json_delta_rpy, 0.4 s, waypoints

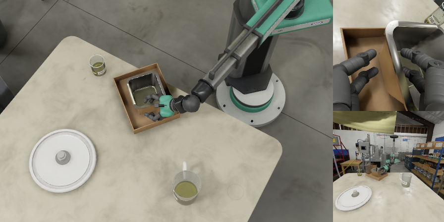R 405 -766 998, -40 -65 -64, -90 15 41, 40, tips 19 -27 146, 18 28 147, -18 28 146, -18 -27 147. Camera 1253 -862 2738, -42 9 -90, 23 97 -1

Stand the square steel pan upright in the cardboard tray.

{"arm": {"position": {"x": 0.1, "y": 0.0, "z": 8.6}, "rotation": {"roll": 0.1, "pitch": -0.1, "yaw": 0.0}, "thumb": {"thumb_x": 0.0, "thumb_y": -0.9, "thumb_z": 0.1}, "index": {"index_x": 0.0, "index_y": -0.3, "index_z": -0.1}, "middle": {"middle_x": 0.0, "middle_y": 0.2, "middle_z": 0.6}, "ring": {"ring_x": 0.0, "ring_y": 0.0, "ring_z": 0.1}}}
